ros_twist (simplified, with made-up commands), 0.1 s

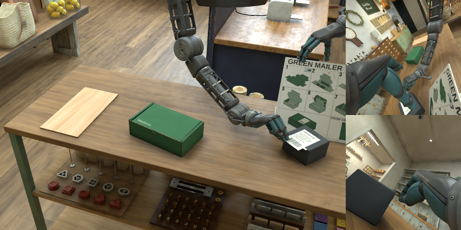R 592 115 919, 77 47 -44, 37 24 90, 0, tips 15 41 124, 16 53 125, 7 44 63, -10 42 56. L 446 224 1170, 3 -16 -99, -19 97 -16, 96, tips 15 12 123, 21 -104 125, 4 -106 125, -13 -106 121. Base. Camera 1653 -388 1776, -82 7 -57, 8 100 1

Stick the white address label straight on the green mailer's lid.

right_twist: {linear: {x: 0.000, y: 0.000, z: 0.000}, angular: {x: 0.00, y: 0.00, z: 0.00}}
right_gripper: {position: 0.000}
right_thumb: {thumb_x: 0.000, thumb_y: 0.000, thumb_z: 0.000}
right_index: {index_x: 0.000, index_y: 0.000, index_z: 0.000}
right_middle: {middle_x: 0.000, middle_y: 0.000, middle_z: 0.000}
right_ring: {ring_x: 0.000, ring_y: 0.000, ring_z: 0.000}
left_twist: {linear: {x: 0.000, y: 0.000, z: 0.000}, angular: {x: 0.00, y: 0.00, z: 0.00}}
left_gripper: {position: 0.096}
left_thumb: {thumb_x: 0.000, thumb_y: 0.000, thumb_z: 0.000}
left_index: {index_x: 0.000, index_y: 0.000, index_z: 0.000}
left_middle: {middle_x: 0.000, middle_y: 0.000, middle_z: 0.000}
left_ring: {ring_x: 0.000, ring_y: 0.000, ring_z: 0.000}
cmd_vel: {linear: {x: 0.000, y: 0.000}, angular: {z: 0.00}}
